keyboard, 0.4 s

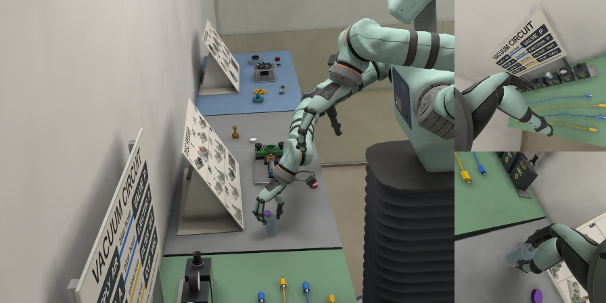R 58 868 1369, 0 100 0, -93 0 -37, 29, tips 13 17 104, 20 60 105, 5 58 106. L 151 481 1041, 0 100 0, 83 0 56, 81, tips 13 10 103, 18 -89 104, 3 -90 105. Base. Camera 922, -3 43 90, 100 7 0

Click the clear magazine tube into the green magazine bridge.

R> r10 w1 x17 thumb 1 9 -3 index -1 -6 -2 middle 0 -5 -3
